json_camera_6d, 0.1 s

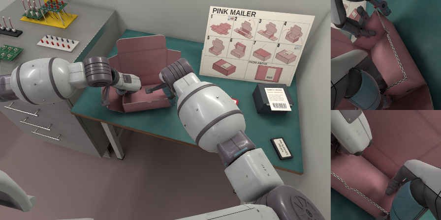R 19 -60 885, 11 59 80, -21 -78 60, 35, tips 21 20 154, 22 96 154, 8 54 93. L -170 -76 929, -28 23 93, -92 22 -33, 0, tips 19 -46 153, 25 -63 155, 9 -56 79. Base. Camera 740, 0 -58 -82
{"right": {"position": [0.019, -0.060, 0.885], "rotation": [-0.972, 0.232, -0.033, -0.205, -0.777, 0.595], "gripper": 0.035, "thumb": [0.021, 0.020, 0.154], "index": [0.022, 0.096, 0.154], "middle": [0.008, 0.054, 0.093]}, "left": {"position": [-0.170, -0.076, 0.929], "rotation": [0.279, 0.948, -0.153, -0.918, 0.217, -0.333], "gripper": 0.000, "thumb": [0.019, -0.046, 0.153], "index": [0.025, -0.063, 0.155], "middle": [0.009, -0.056, 0.079]}, "base": [0.000, 0.000, 0.000]}

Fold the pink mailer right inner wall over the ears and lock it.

{"right": {"position": [0.024, -0.058, 0.890], "rotation": [-0.975, 0.221, -0.035, -0.196, -0.769, 0.608], "gripper": 0.035, "thumb": [0.021, 0.020, 0.154], "index": [0.021, 0.096, 0.154], "middle": [0.008, 0.054, 0.093]}, "left": {"position": [-0.175, -0.060, 0.945], "rotation": [0.264, 0.949, -0.174, -0.914, 0.189, -0.358], "gripper": 0.000, "thumb": [0.025, -0.075, 0.141], "index": [0.031, -0.035, 0.141], "middle": [0.009, -0.055, 0.079]}, "base": [0.000, 0.000, 0.000]}
